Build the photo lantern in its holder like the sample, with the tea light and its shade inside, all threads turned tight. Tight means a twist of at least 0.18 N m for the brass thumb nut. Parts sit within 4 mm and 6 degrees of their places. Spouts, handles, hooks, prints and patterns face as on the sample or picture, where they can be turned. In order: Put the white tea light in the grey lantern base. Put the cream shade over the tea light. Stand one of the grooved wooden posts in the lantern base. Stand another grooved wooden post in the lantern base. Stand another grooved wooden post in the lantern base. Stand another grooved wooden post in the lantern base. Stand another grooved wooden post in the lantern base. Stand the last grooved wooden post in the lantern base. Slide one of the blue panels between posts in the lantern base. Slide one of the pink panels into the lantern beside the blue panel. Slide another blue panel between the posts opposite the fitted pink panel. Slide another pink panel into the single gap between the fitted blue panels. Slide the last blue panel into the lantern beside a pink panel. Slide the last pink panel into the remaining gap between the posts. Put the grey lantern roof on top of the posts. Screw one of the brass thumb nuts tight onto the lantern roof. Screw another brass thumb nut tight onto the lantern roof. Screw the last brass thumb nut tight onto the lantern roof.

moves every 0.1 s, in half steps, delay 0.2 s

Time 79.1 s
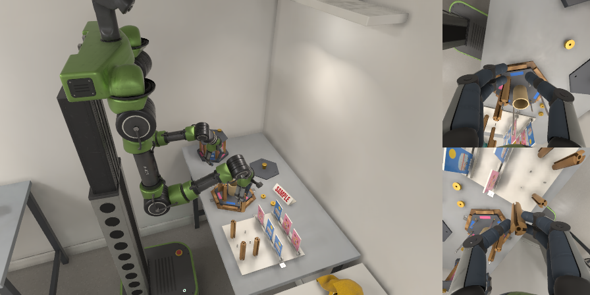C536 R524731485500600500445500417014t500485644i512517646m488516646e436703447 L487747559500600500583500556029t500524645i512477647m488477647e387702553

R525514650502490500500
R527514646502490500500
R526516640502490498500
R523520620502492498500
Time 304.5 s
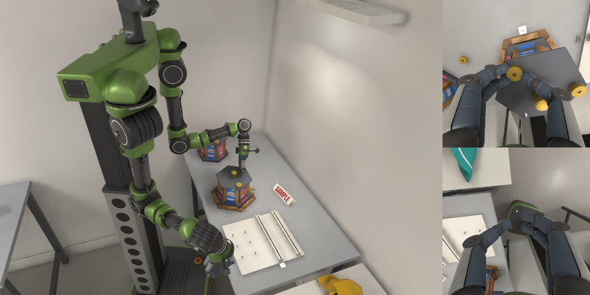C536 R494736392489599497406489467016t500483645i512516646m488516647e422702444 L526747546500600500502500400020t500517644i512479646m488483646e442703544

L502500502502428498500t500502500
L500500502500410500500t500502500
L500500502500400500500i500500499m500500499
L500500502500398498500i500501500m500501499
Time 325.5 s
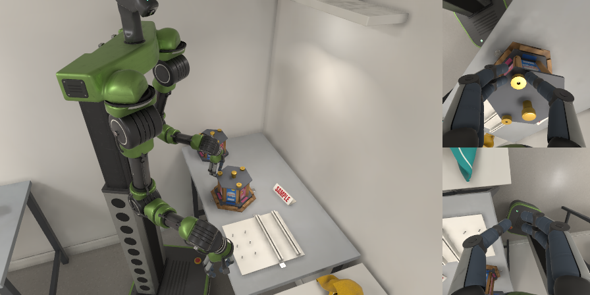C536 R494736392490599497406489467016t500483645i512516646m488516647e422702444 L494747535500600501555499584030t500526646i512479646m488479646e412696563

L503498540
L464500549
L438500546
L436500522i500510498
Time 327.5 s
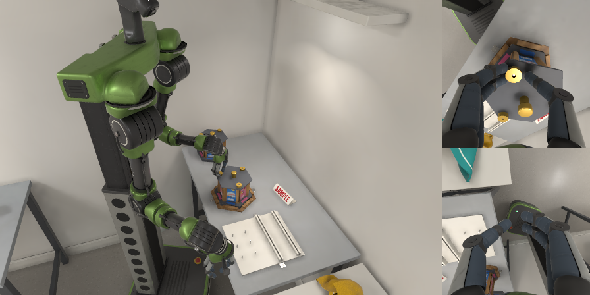C536 R494736392489599497406489467016t500483645i512516646m488516647e422702444 L496747537500600500555500584028t500523646i512478647m488478647e410695562

L466498529m500502499
L453500516i500505499
L457500494m500508498
L491500467i500501500m500509498
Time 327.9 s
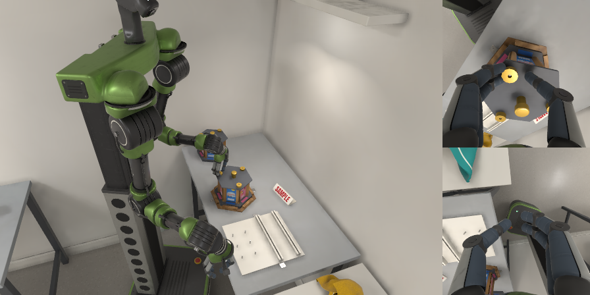C536 R494736391489599497406489467016t500483645i512516646m488516647e422702444 L494747539500600500555500584032t500523646i512477647m488471648e405693563

L526500452m500504499
L555500459m500500501
L564500476m500498501
L545500506
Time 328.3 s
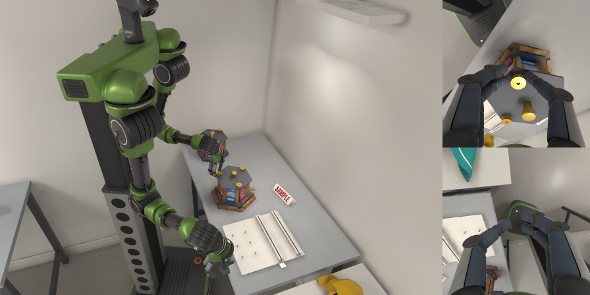C536 R494736392490599497406489467016t500483645i512516646m488516647e422702444 L493747535500600501555499584030t500526646i512478647m488480646e412696564

L511500535
L470498549
L440500549
L434500528i500510498
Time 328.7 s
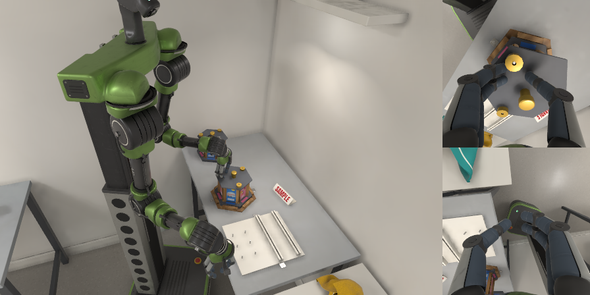C536 R494736391489599497406489467016t500483645i512516646m488516647e422702444 L500747535500600500555500584031t500523646i512472648m488478647e412696559

L446502503i500509498m500504499
L483500471i500503499m500508498
L520500454i500499500m500504499
L552500455m500501500
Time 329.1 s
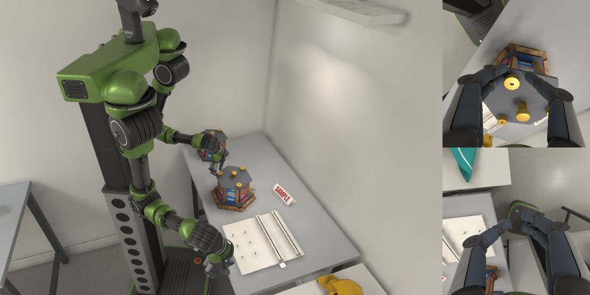C536 R493736392490599497406489467016t500483645i512516646m488516647e422702444 L491747539500600500555500584028t500523646i512479646m488476647e406693565

L564500472
L548500502
L519500530
L478498548
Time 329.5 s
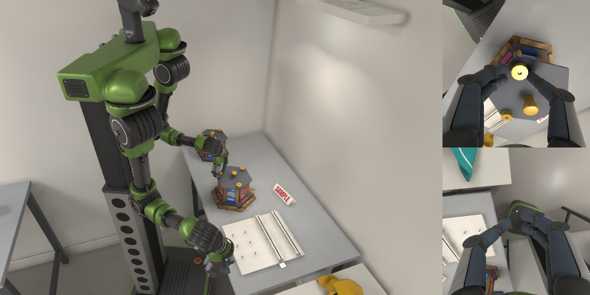C536 R494736392489599497406489467016t500483645i512516646m488516647e422702444 L499747533500600500555500584029t500524646i512478646m488478647e415697560

L446498549i500503500
L433500532i500509499
L440502507i500510498
L474502478i500504499m500507498
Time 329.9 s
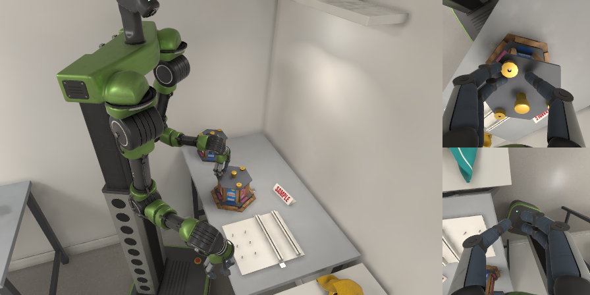C536 R494736391489599497406489467016t500483645i512516646m488516647e422702444 L496746538500600500555500584033t500523646i512473647m488472648e407694562

L514500457i500501500m500504499
L548500454i500499501m500501500
L563500468i500499500
L552500495
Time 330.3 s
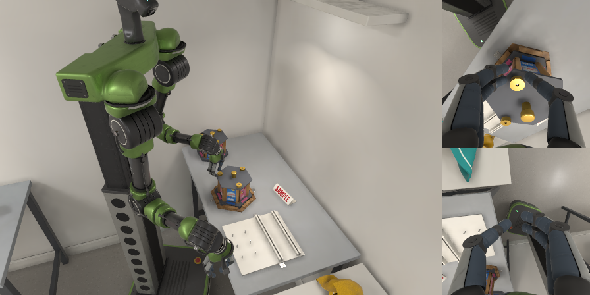C536 R494736392490599497406489467016t500483645i512516646m488516647e422702444 L492747536500600501555499584029t500525646i512479646m488478646e411695564

L524500526
L484498546
L452498550
L435500536i500508499
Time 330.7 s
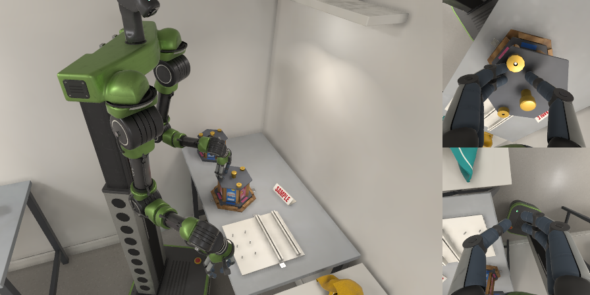C536 R494736391489599497406489467016t500483645i512516646m488516647e422702444 L500747535500600500555500584030t500523646i512474647m488478647e413697559

L439502511i500510499
L468502483500496500500i500505499m500507498
L506500459500490500500i500501500m500505499
L544500456500486500500i500499500m500502500
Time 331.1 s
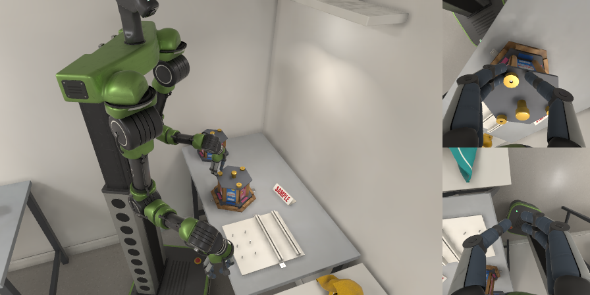C536 R494736392489599497406489467016t500483645i512516646m488516647e422702444 L491747539500600500555500584029t500523646i512478647m488476647e405693565

L565500466500486500500
L558500495500486500500m500499500
L530498523500486500500
L486498543500486500500
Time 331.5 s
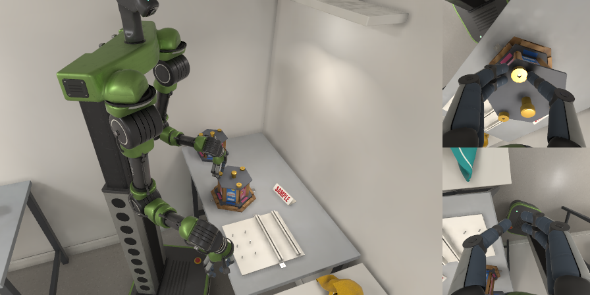C536 R494736392489599497406489467016t500483645i512516646m488516647e422702444 L498747533501600500548500588029t500524646i512478647m488479647e416698560

L448498547500486500500
L428502528500486500500i500506499
L434502506500486500500i500510498
L468502479500486500500m500507499
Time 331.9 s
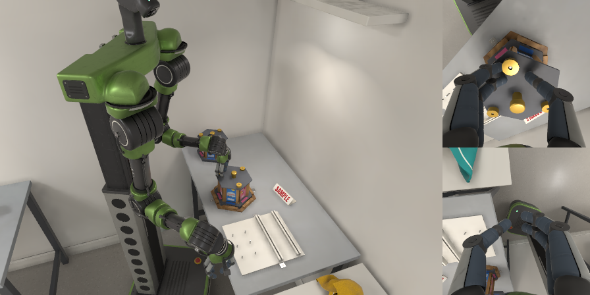C536 R494736391489599497406489467016t500483645i512516646m488516647e422702444 L496747538501600500540500591033t500523646i512471648m488474647e410695560

L509500461500486500500i500501500m500506499
L549500464500486500500m500502500
L568498478500484502500
L559498505500484500500
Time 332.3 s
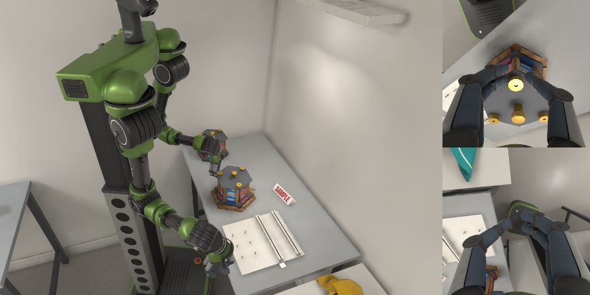C536 R493736392490599497406489467016t500483645i512516646m488516647e422702444 L492747535501600500533500595028t500523646i512479646m488478647e414697562

L530498527500486500500
L483500540500486500500
L451500536500486500500
L453500516500486500500
